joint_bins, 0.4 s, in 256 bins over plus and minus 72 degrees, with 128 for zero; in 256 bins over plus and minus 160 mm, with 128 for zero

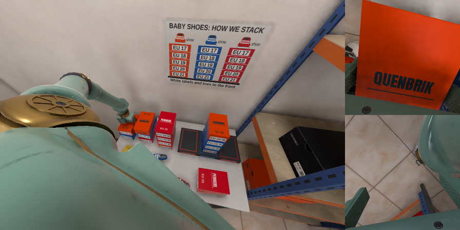R joints -11 19 -45 36 22 -16 35, 26 -310 561, 0 0 -100, 1 100 0, 110. L joints 49 71 -113 61 127 -33 -165, 248 608 802, 1 -1 -100, 50 -86 1, 110. Torso joints 473. Base. Head 41 50. Camera 87 50 1505, 48 42 -77, 65 -76 0

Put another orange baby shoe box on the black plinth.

128 128 128 128 128 128 128 255 129 128 127 128 126 128 130 234 128 128 128 128 128 128
